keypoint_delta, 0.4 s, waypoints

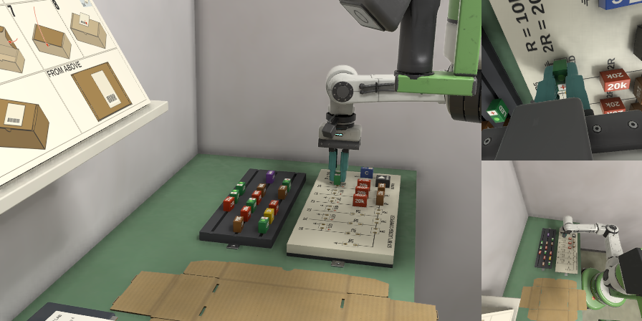R 233 507 1474, 0 100 0, 97 0 -26, 15. Base. Camera 530, 0 30 95, 100 0 0

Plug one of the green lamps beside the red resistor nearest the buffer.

R501517500513499496485499503 B500500500
